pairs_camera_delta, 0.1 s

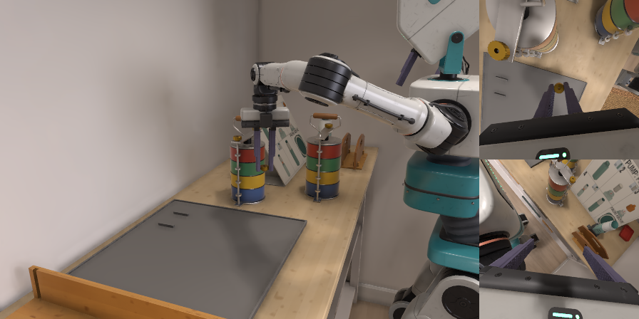R 596 -247 1355, -38 88 29, -32 -42 85, 128. L 70 20 1126, 1 95 30, 100 -3 4, 25. Base. Camera 1376, -2 -95 -30

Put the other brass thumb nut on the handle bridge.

R: position x=+0 y=+0 z=+0 | L: position x=+13 y=-15 z=-1 rotation rx=-0.1 ry=-8.5 rz=-3.0 grip=-25
